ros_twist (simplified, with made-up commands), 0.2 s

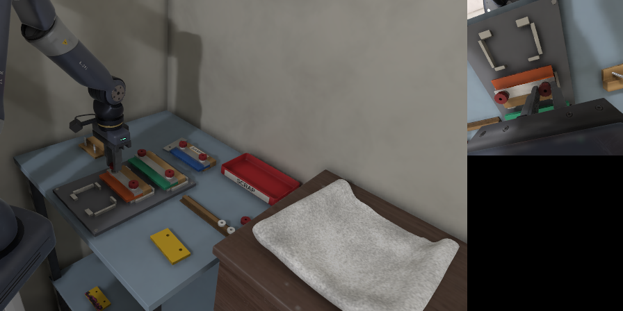R 394 -133 65, 0 0 -100, 53 85 0, 25. Camera -380 -543 652, 84 9 -53, 17 -98 10

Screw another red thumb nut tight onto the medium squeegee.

twist: {linear: {x: -0.005, y: 0.002, z: -0.025}, angular: {x: 0.00, y: 0.00, z: 0.00}}
gripper: {position: 0.000}
